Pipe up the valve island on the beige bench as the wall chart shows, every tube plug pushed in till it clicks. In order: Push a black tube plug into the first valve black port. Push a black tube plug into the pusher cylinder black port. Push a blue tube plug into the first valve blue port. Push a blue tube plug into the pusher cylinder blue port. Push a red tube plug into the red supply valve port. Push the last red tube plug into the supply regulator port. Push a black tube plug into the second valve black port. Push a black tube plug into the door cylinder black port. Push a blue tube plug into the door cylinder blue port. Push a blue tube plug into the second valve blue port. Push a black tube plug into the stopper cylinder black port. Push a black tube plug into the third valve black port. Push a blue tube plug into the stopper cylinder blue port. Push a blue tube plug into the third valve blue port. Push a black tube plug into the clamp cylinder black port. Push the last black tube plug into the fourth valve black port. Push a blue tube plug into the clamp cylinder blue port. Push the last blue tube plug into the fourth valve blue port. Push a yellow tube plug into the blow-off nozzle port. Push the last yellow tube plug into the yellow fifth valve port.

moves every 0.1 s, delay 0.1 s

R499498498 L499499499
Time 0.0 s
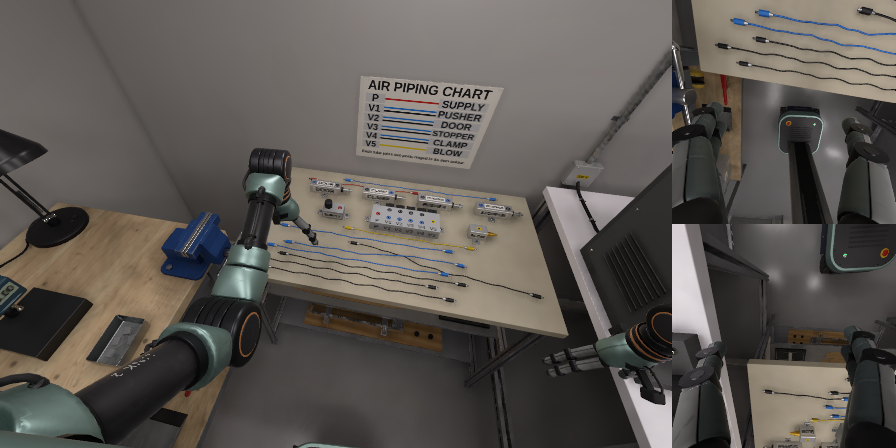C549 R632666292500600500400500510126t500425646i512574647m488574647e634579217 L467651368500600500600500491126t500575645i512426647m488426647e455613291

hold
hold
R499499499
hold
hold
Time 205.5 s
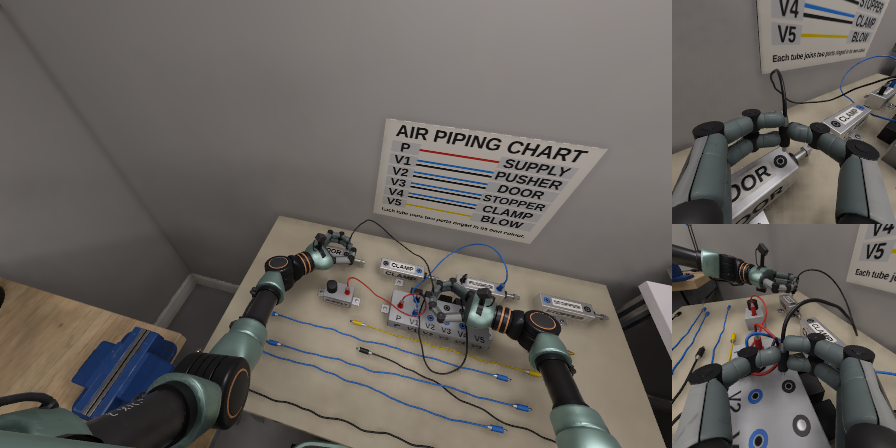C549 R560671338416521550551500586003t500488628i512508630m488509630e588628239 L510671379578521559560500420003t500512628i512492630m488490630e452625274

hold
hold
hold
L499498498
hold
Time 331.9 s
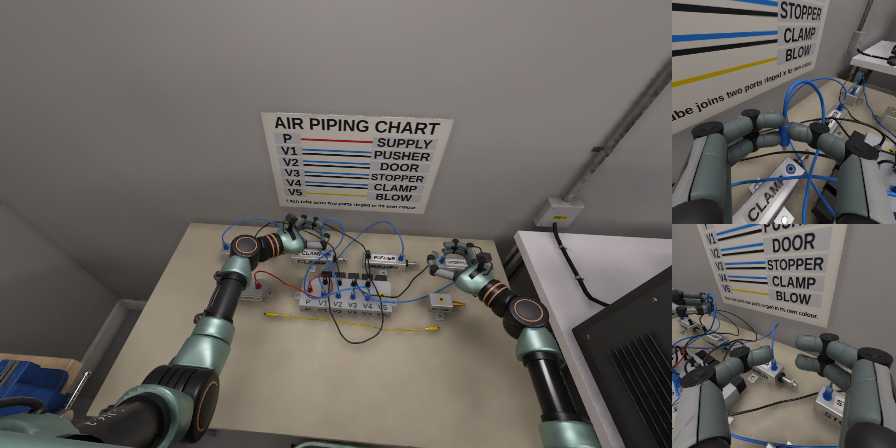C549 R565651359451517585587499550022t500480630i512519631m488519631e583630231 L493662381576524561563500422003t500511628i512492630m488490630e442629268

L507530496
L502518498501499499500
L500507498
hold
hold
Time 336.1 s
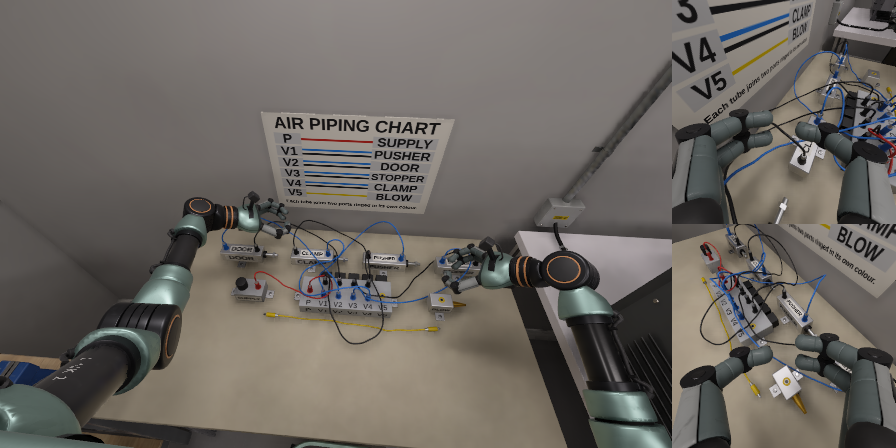C549 R567649341440570538551498586022t500480630i512519631m488519631e597623240 L460653386582550527530502405021t500520630i512481631m488481630e422611291

R501506489492479485500 L462490461494515522500
R498512488493480484500 L470497452495512521500
R495518487494481482500 L479506446496511523500
R493521485495481481500 L488513443497511526500
R491523483496482481500 L501521446498510527500
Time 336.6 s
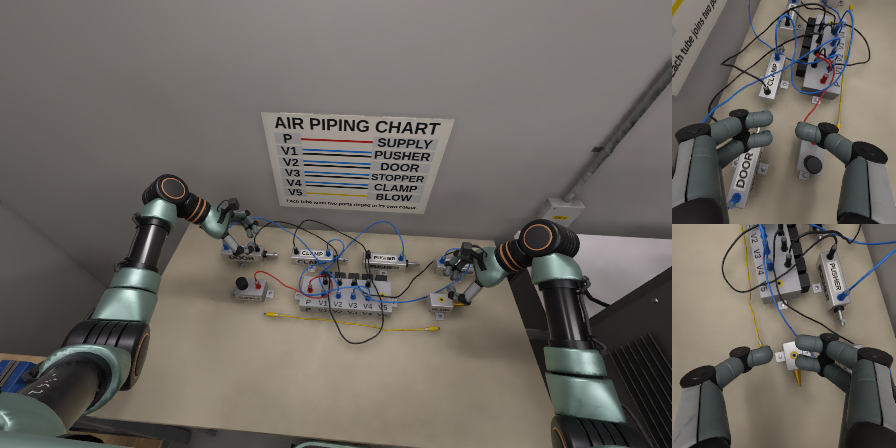C549 R566659334460591506512499599022t500480630i512519631m488519631e584626253 L445655358551586504505502400021t500520630i512481631m488481630e414618278

R491525482498482481500 L514528449498508528500
R491528482500483481500 L521533455499506527500
R491529483501484481500 L524535462500505524500
R492532484501486483500 L524537468500504520500
R493536486502488485500 L520539473500503517500
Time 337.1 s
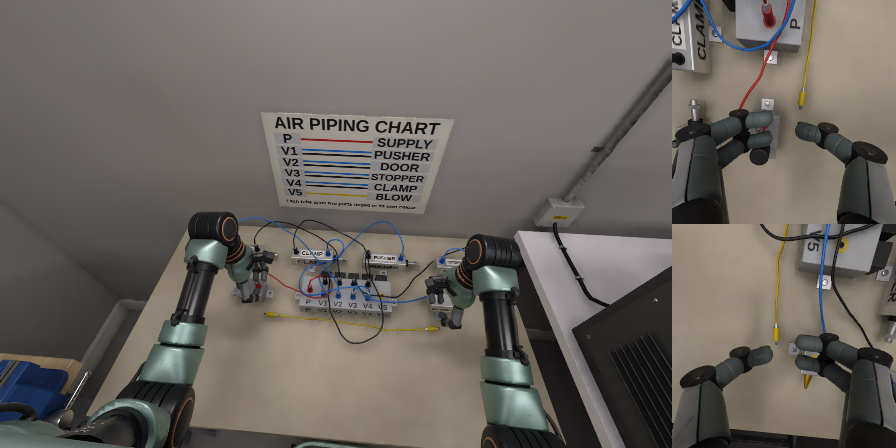C549 R561676325491600499482500598022t500480630i512519631m488519631e560631249 L453675337509600500496500400021t500520630i512481631m488481630e438631261

R495534489502491489500 L514537481500502512500
R497528493501495493500 L508531488500502507500
R499518498501498497500 L504521495
L502509498
R500501499
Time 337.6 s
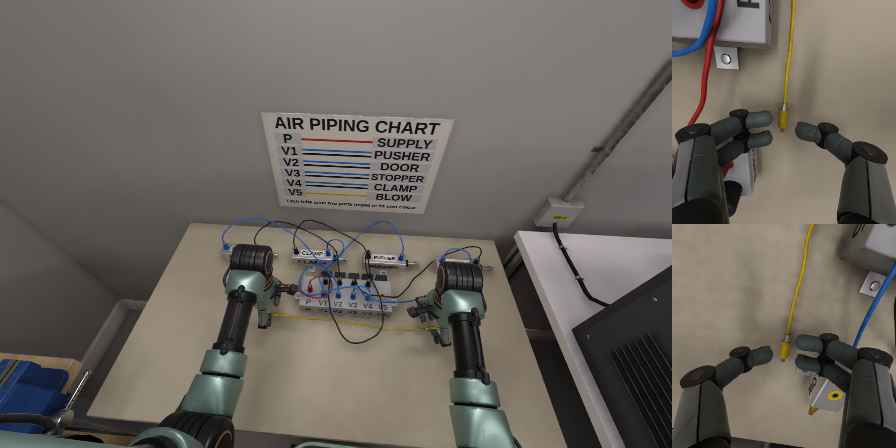C549 R560686323500600500475500597022t500480630i512519631m488519631e553632244 L456686333500600499493499400021t500520630i512481631m488481630e448632254

hold
hold
hold
R501505500 L501506499501501500500
R502511500500501499500 L501512499501503500500
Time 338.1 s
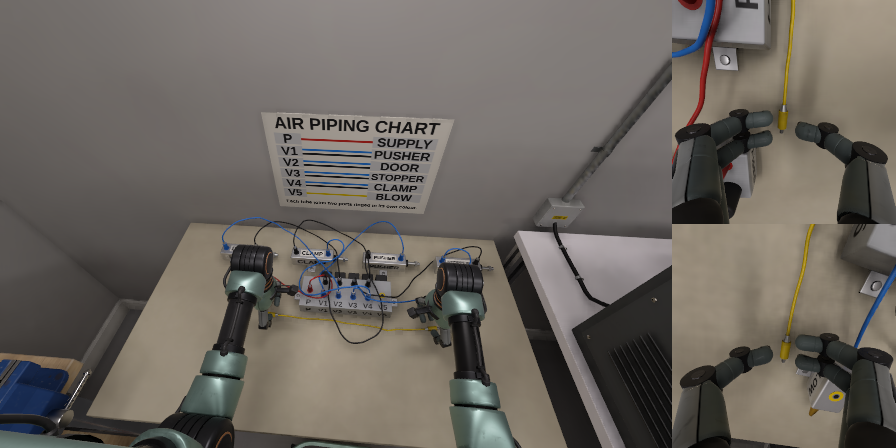C549 R560687323500600500475500597022t500480630i512519631m488519631e553632243 L457687333500600500493500400021t500520630i512481631m488481630e449632254

R502513500 L500514499
R500512499500501500500 L500513499
R500511499 L500511499
R500508499 L500508499
R500504499
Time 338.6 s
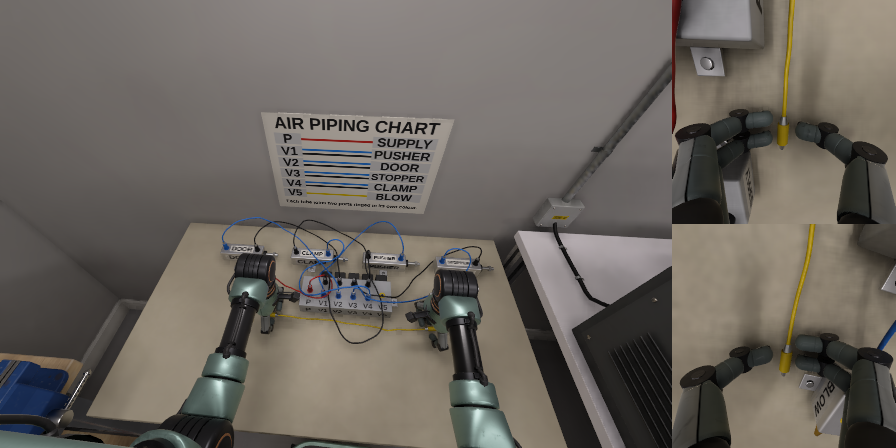C549 R561694323500600500476500597021t500480629i512519630m488518630e554632244 L457694333500600500491500400021t500520629i512482630m488481630e448632254

hold
Lm500500501
hold
Rt500505500i500496500m500496500 Lt500497501i500504501m500504501
Rt500506500m500495500 L500502499t500496501
R500502499i500496500 Li500505500m500505500
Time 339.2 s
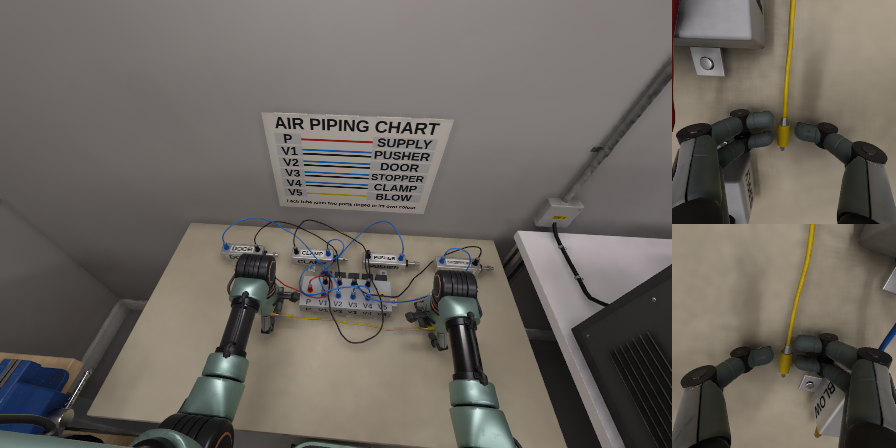C549 R561694323500600500476500597015t500484629i512516630m488516630e554632244 L457694334500600501491501400016t500517629i512484630m488484630e448632254

Ri500496501m500496501 Lt500497500i500505500m500505500
Rt500502501i500496501m500496501 Lt500497500i500505500m500505500
Rt500502501i500496501m500496501 Li500504500m500504500
Rt500503500i500496500m500495500 Lt500497501i500504501m500504501
Rt500498500i500495500m500501500 Lt500501500i500499500m500500501
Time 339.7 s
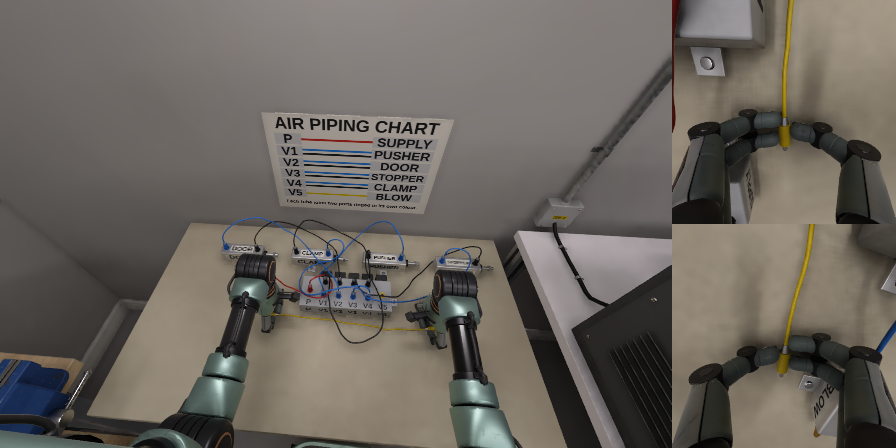C549 R561694324500600500476500597007t500487629i512512631m488511631e554632244 L457694334500600501491501400007t500514629i512490630m488489630e448632254

Rt500499500i500499500m500499500 Lt500495497i500504498m500504498
Rt500506497i500495498m500495498 Lt500489492i500509494m500509494
Rt500513493i500491495m500489495 Lt500484489i500513492m500513492
Rt500517489i500487492m500486492 Lt500485491i500513493m500513493
R500501496 L500500497
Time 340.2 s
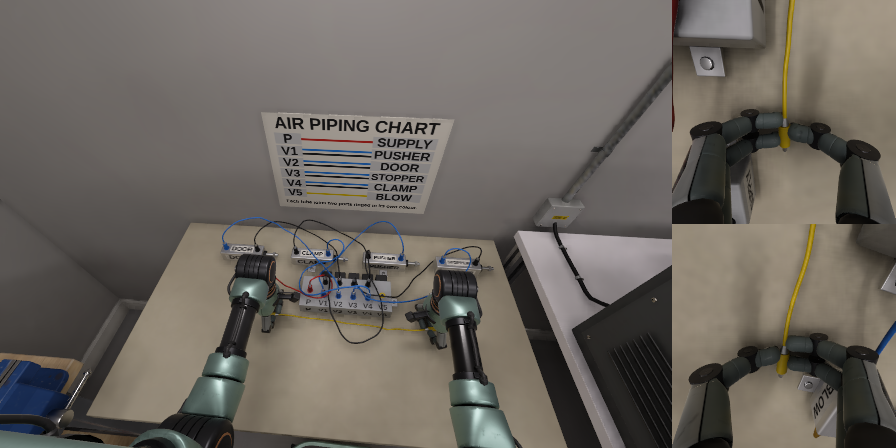C549 R561694323500600500476500597004t500489628i512509630m488510630e554632244 L457694334500600501491501400004t500512627i512491629m488490629e448632254

R499494487t500515490 L499495492
R498485475 L499490485i500513493m500514493
R496480459500501501500t500512493i500490495m500489495 L498486474t500485491
R495478446500503502500t500511493 L497485464
R495472447499509506500t500513492i500489494m500488494 L497485461500499499500
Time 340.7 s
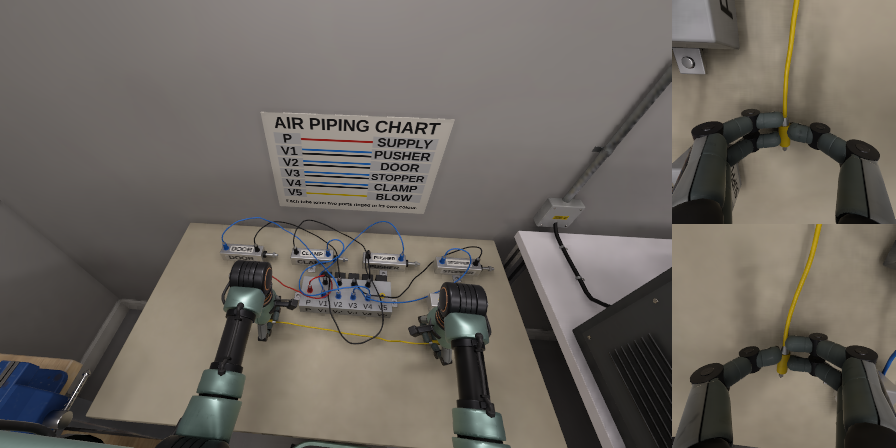C549 R559687307499600500478499598004t500489628i512510630m488510630e551634227 L456689323500600501491501400003t500512628i512491630m488490630e449634243

R496466456498516511500t500515490i500487492m500486492 L498485462500497498500
R497465477498522515500t500516490i500486492 L499483466499494496500
R498467495500525517500m500485491 L499479471499491494500
R497465505502525519500 L499477480499487492500
R494462510503523521500 L500478489500485490500
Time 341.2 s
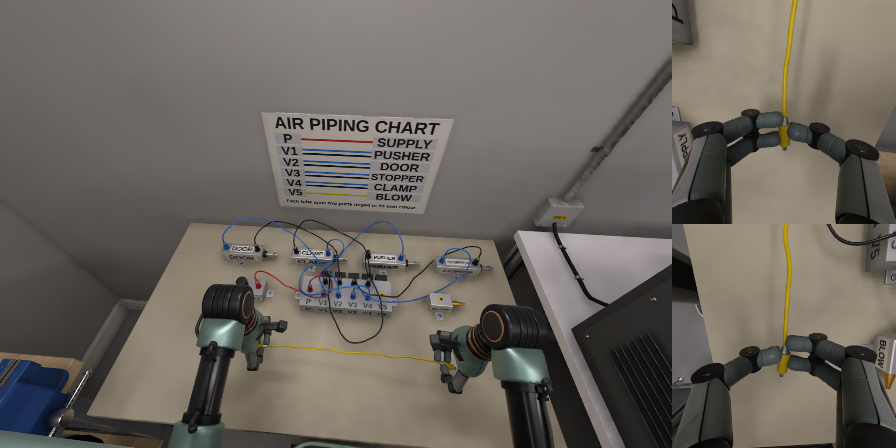C549 R557668297473596507518498598003t500490629i512509630m488510630e571632216 L455679307509600501505501400003t500511628i512491630m488490630e443633228

R487459520504517523500 L501479495501484489500
R481459532507509525500 L501479498502484489500
R475469544509504527500 L501478502502484489500
R472481551510501529500 L502477503503484489500
R470493553511500530500 L503475505504484489500
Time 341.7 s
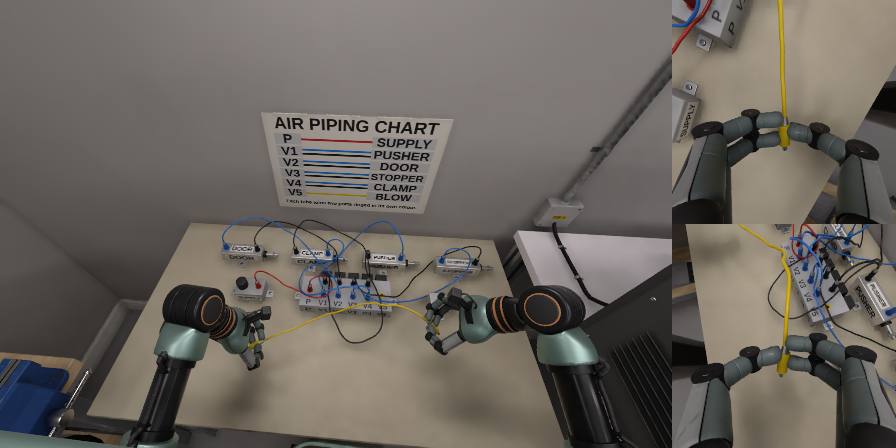C549 R545650315435572523534500594003t500490629i512509630m488510630e586630225 L457667306527596511535501406003t500511628i512491630m488490630e426631225

R470501554512500531500 L504470505505485489500
R473510550511500528500 L505469506504489492500
R476516544509500524500 L505470507502493495500
R480524536507500519500 L507475512502493496500
R487535524505501513500 L510486518503491495500
